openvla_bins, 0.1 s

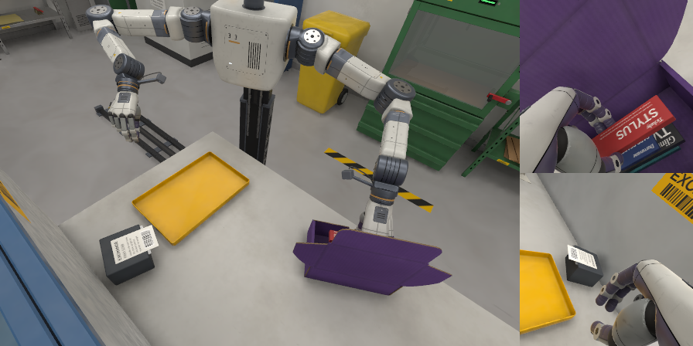R -406 -119 842, -4 88 47, 10 48 -87, 19, tips 15 30 124, 23 63 126, 6 63 125, -10 40 66, -22 39 60. L 284 195 744, -8 67 74, 20 -72 67, 29, tips 15 -25 124, 24 -69 125, 7 -69 125, -10 -42 56, -22 -42 51. Base. Camera 1663, 8 -66 -74

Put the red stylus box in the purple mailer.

128 128 128 128 128 128 49 128 128 128 128 128 128 128 128 128 128 128 128 128 128 128 127 137 135 128 128 128 39 128 128 128 128 128 128 128 128 128 128 128 128 128 128 128 128 128 128
